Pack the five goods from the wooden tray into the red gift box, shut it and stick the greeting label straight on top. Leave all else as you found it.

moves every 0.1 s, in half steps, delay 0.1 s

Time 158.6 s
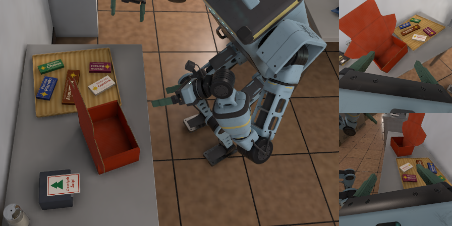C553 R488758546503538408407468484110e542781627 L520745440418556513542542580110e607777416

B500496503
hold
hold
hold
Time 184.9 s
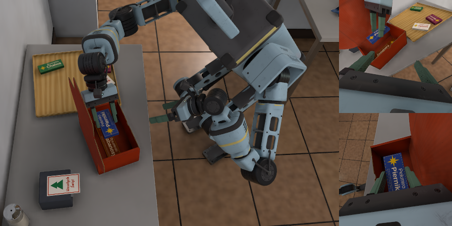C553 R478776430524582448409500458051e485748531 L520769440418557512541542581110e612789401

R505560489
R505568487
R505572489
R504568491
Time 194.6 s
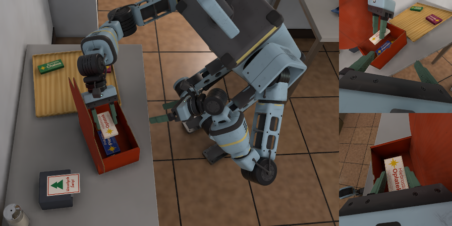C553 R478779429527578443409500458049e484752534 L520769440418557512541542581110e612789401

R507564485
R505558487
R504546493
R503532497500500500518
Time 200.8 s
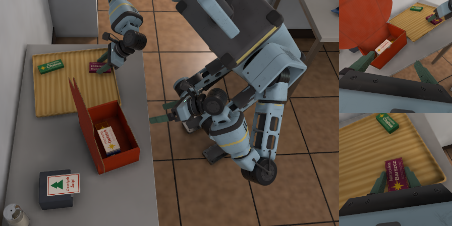C553 R461803518434575495492500600050e473751593 L520769440418557512541542581110e612789401

hold
R500500500500500500496
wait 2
R501476496
R503450488500498500500
R503430470500488500500
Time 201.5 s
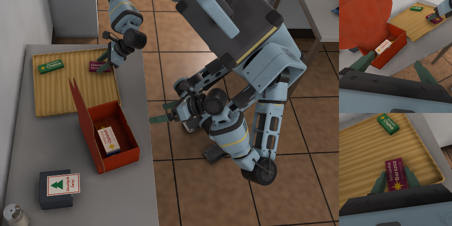C553 R461799517434575495492500600049e473750593 L520769440419557512541542581110e612789401

R504428456500478500500
R504444448500470500500e494466488
R505464444500464500500e495474493
R505478444500462500500e499484496
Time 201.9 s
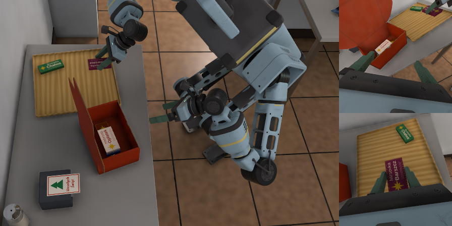C553 R462786507436575483474500597049e472743590 L520770440419557512541542581110e612789401

R504482446500462500500
R506484446498462500500
R506486446498462500500
R506486448500462500500
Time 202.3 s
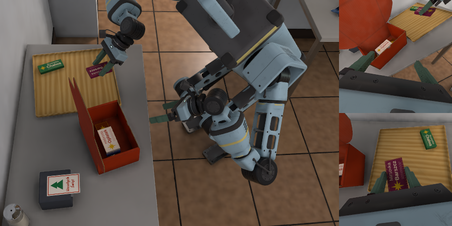C553 R463782495443575465447500585049e472741589 L520769440418557512541542581110e612789401

R508486448500462500500
R508486448500462500500e498490491
R508488448500462500500e498490491
R507488450498462500500e499494487
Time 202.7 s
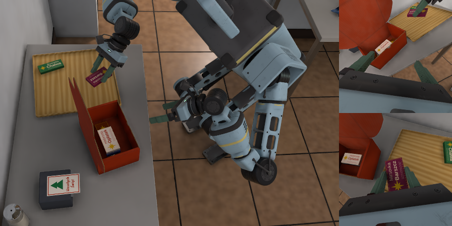C553 R464779484456575451425499566049e471739587 L520770440419557512541542581110e612789401

R507488450498462500500
R507490452500462500500
R509488453500462500500
R508490455500462500500
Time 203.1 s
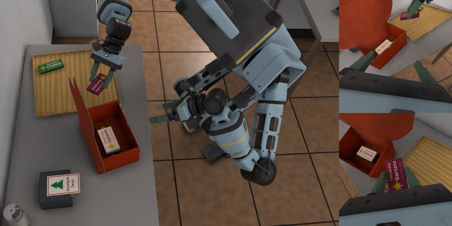C553 R466777473472575440409500542049e471738583 L520769440418557512541542581110e611789400

R508492455500462500500
R508494455500462500500
R508496457500462500500e501500469
R507496459500462500500
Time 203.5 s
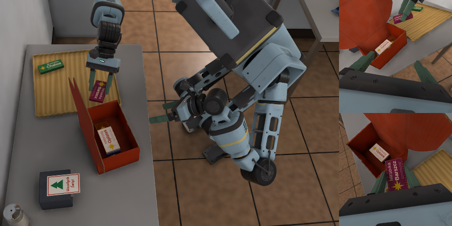C553 R468775463491575434401500514049e471739577 L520769440418557512541542581110e611789400

R507496461500462500500
R506500463500462500500
R506500463498462500500
R507502461498462500500
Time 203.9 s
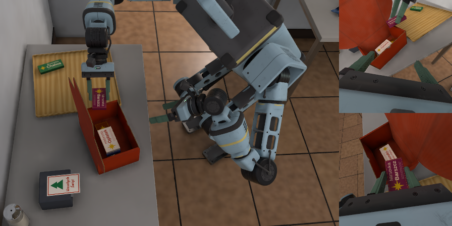C553 R469775454510575434401500486049e471740568 L520770440419557512541542581110e612789401

R510502455500462502500
R520502437500468502500
R530502423500478502500
R530502431500488500500
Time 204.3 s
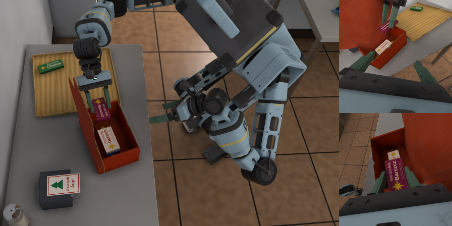C553 R473775442526575439408500461049e474744553 L520769440419557512541542581110e612789401

R522500450
R510498474
hold
hold
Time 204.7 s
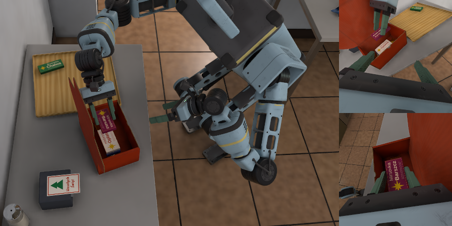C553 R477775432528575440409500458049e479744540 L520769440418557512541542581110e612789401

hold
R504522493
R508546483
R512564476
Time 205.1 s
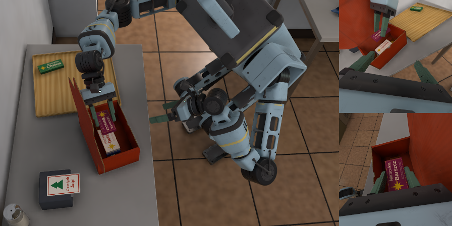C553 R477779431528574440409500458049e479744540 L520769440418557512541542581110e612789401

R512568474
R508562481
R504544491500500502516
R500522498
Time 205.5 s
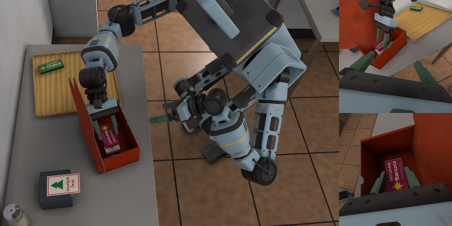C553 R479792427528575440409500458049e483752535 L520770440419557512541542581110e612789401

hold
hold
hold
hold
R496478509
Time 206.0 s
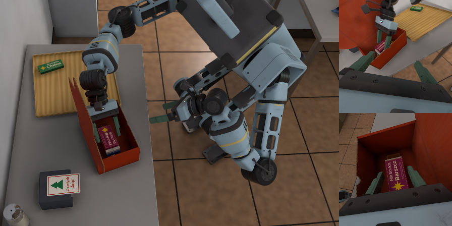C553 R479794427528575439409500458065e483753535 L520769440418557512541542581110e612789401

R491454521
R481434537500502500500
R473428553500506500497
R466438566500518500500e464462578
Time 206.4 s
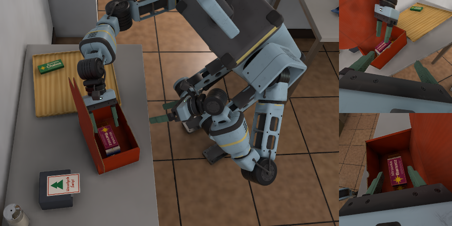C553 R476783433527575439409499459065e480749540 L520769440418557512541542581110e612789401

R466456570500528500495e467466591
R467476564498534500500e475476584
R469490556498536500500
R470498553498536500500
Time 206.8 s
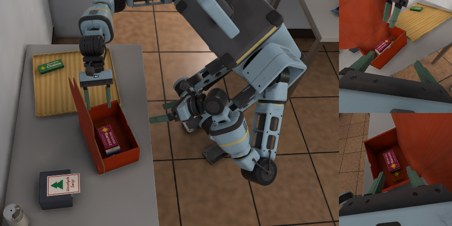C553 R469775447512574434402499480059e473742558 L520769440418557512541542581110e612789401

R467500554498538500496
R462502557500538500500
R460506561500538500500
R457508564498536500500
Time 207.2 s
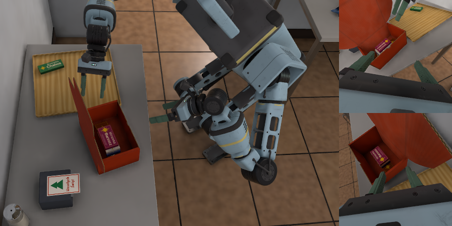C553 R461775460493573432400499508055e471739572 L520769440418557512541542581110e612789401

R454510567498536500500
R451514571500538502500e504496556
R448516574500538502500e506498557
R443516577498538500500e508506555
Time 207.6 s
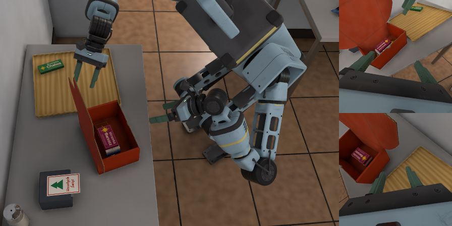C553 R451777475474572436407498536055e471738586 L520770440419557512541542581110e612789401

R441520581498538500500e510510554
R441522581498538502500e512510554
R440524583498536500500e513510550
R440522583500536500500
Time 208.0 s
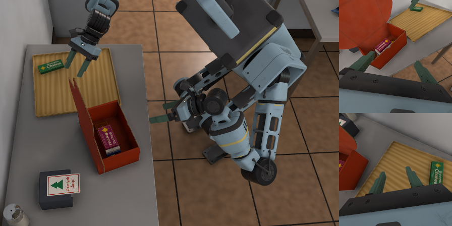C553 R438782492457571445421499561055e474740598 L520769440418557512541542581110e612789401

R440522583500538502500
R443520579498538502500
R446518576498534500500
R457516562500526500500e509500523
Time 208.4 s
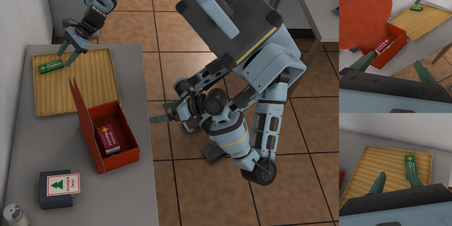C553 R425786510443570458441500581055e477743607 L520769440418557512541542581110e612789401

R472512543500518500500
R487504522500510500500
hold
hold
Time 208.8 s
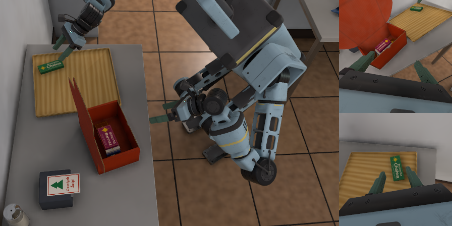C553 R420788518438570465451500587055e478743611 L520769440418557512541542581110e612789401

hold
R484516490500500500496
R467534484
R461548481
R463550481
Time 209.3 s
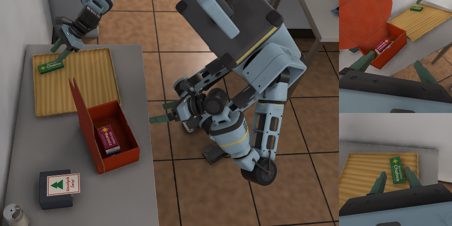C553 R416792516438570465451500587051e477745608 L520769440418557512541542581110e612789401

R474546486
R487534493500500502500
R496518499
hold
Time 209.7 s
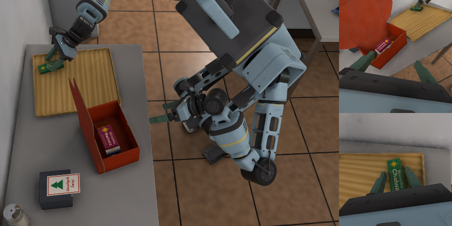C553 R411802514438570465451500587051e475750603 L520769440419557512541542581110e612789400

R500500500
R500500500500500500496
hold
R500500500500500500496
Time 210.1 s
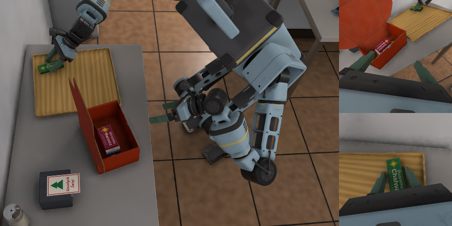C553 R411802513438570465451500587047e475750603 L520769440418557512541542581110e612789400

hold
R500500500500500500496
hold
R500500500500500500496
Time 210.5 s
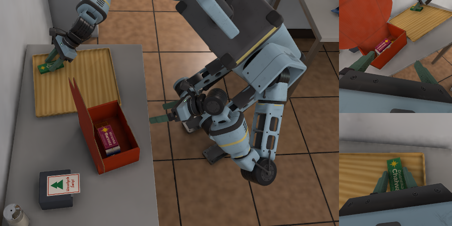C553 R411802513438570465451500587040e475750603 L520769440418557512541542581110e612789400

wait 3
R503478497e498484500
R508454492500498500500
R521430480500492500500
R534426467500484500500
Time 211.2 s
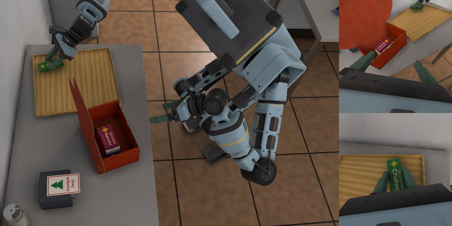C553 R411797513438570464450500587040e475747603 L520769440418557512541542581110e612789400

R546440453500474500500
R555462447500468500500e497480493
R558474443500464500500e496484489
R558480443500464500500e496490489
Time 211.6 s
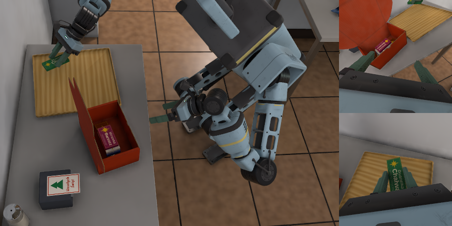C553 R421785503445570454436500577040e475742602 L520769440418557512541542581110e612789401

R558482445500464500500e495492485
R557482447500464498500e495492485
R558482445500464498500e494492480
R558484445500464500500e494492474
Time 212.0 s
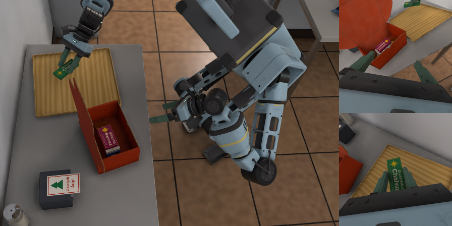C553 R434781491460570441417500556040e474740599 L520769440418557512541542581110e612789401

R556484445498462500500
R553486446498464500500
R551488446500464500500
R551488446500464500500
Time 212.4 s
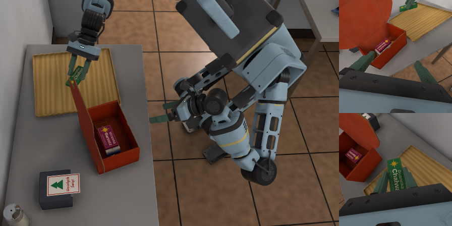C553 R446777479478570432405500531040e472739593 L520769440418557512541542581110e612789401

R549490446500464500500
R547492445500464500500e495500450
R543494444500464500500
R541496446500464500500
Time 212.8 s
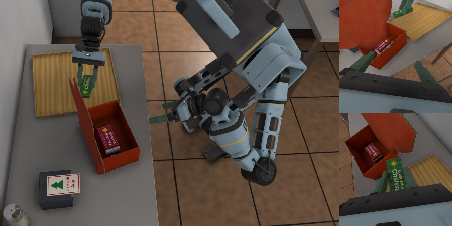C553 R457775467497570429400500504040e471740583 L520769440419557512541542581110e612789401

R539500445500464500500
R536500442498464500500
R537500437498464500500
R536504430500466500500
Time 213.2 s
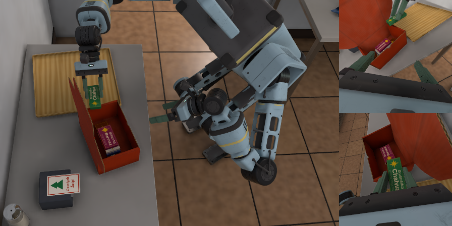C553 R465775455517570431403500477040e471743569 L520769440419557512541542581110e612789401

R538502423500476502500
R541502421500486502500
R534500434
R521500453
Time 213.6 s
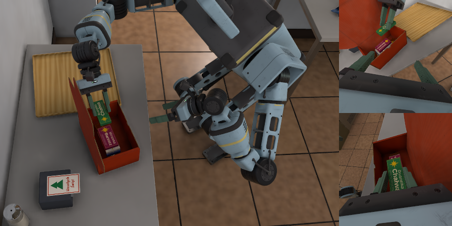C553 R474775439530570435409500458040e476745549 L520769440419557512541542581110e612789401

R509500477500500500500
hold
hold
hold
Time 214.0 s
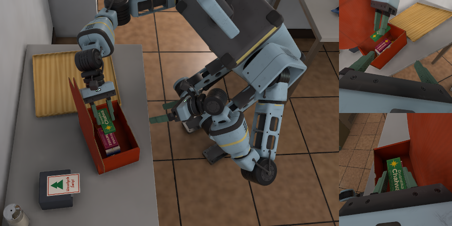C553 R477775432530570436409500458040e478744543 L520769440418557512541542581110e612789401

hold
R504516493
R505536485
R509552479
R509556477
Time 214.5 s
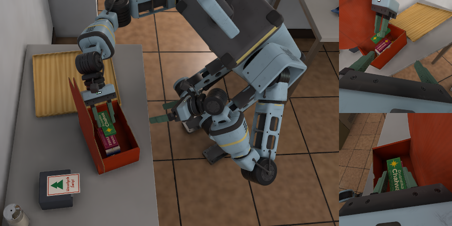C553 R478779431530570436409500458040e479746541 L520769440418557512541542581110e612789401

R507550485
R503536495500500500515
R500518500
R500506500
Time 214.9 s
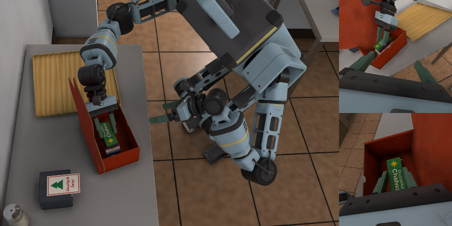C553 R479790427530570436409500458046e481752538 L520769440419557512541542581110e612789401

hold
hold
hold
R497478505 L490498481503502497460
R493454515e488470516 L476494462506502493460
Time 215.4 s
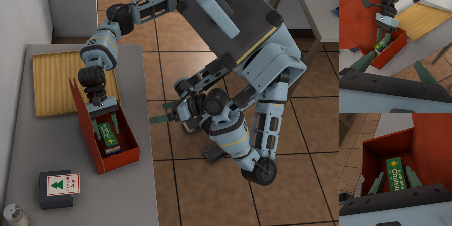C553 R479790427530570436409500458055e481752538 L520769440418557512541542581110e612789401

R486432526500504500500e480454526 L464486443507502489460
R482422535502508500497e479454538 L456482431507500485460
R472424551506516499500e476450552 L452476423508498481468
R462436567510524500497 L448472421507496477500
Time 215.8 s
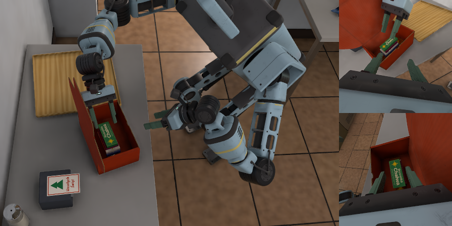C553 R476777433528571435408500461052e478744544 L512767429423562516545535582061e607784398

R455446574512530501500 L448470421505496477500
R454448576512532501497 L450468423505496477500
R455450574512532501500 L450468421506492475500
R453454569512532501500 L450466421504492474500
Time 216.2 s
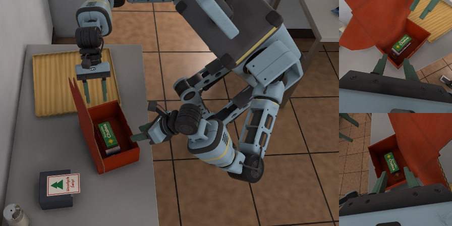C553 R467764448514576437402502481046e473733558 L501761411435574518548521585044e593772395

R452456557512532501500 L453466426503492476500
R453458545512530501500 L454468430503492476500
R456466533510526500500 L461472438501492478500
R458472521508522500497 L467474447500492482500
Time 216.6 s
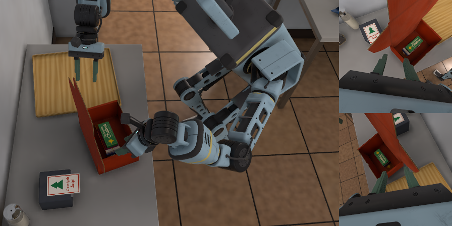C553 R457754461498582442400502506046e473724567 L491753395449584519547509588044e577755397

R462474514508520502497 L468476452502494484500
R467476509508518502500 L473480457501494486500
R470480505506516501500 L477484464499494487500
R481488504504510501500 L485490474498496491500
